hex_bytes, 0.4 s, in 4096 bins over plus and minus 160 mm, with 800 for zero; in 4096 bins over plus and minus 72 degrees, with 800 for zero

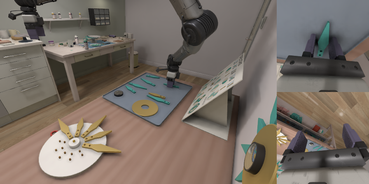R -576 132 832, 0 100 0, -23 0 97, 94. L 233 432 828, 0 100 0, 43 1 90, 36. Base. Camera 451, 1 52 86, 100 -2 0

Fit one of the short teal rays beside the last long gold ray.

8008008008008008000007FE7FF80580180080EFEA800800800
